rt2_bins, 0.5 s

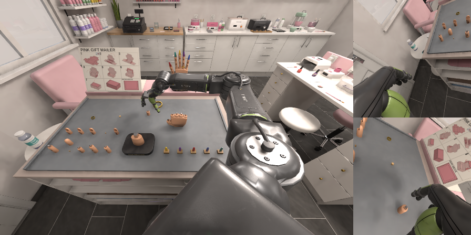R 567 -314 83, -2 0 -100, 97 24 -2, 96, tips 15 -11 123, 24 104 125, 7 104 125, -10 40 66, -22 39 60. L 389 376 215, 0 0 -100, -100 0 0, 96, tips 15 12 123, 21 -106 124, 4 -106 125, -13 -107 122, -28 -104 102. Base. Head -44 46. Camera 80 -56 543, 50 -48 -72, -69 -72 0

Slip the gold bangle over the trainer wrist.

0 174 63 108 128 127 72 0 128 128 128 128 128 128 128 128 128 128 128 128 128 128 128 128 128 128 128 128 128 0 128 128 128 128 128 128 128 128 128 128 128 128 128 128 128 128 128 128 128 128
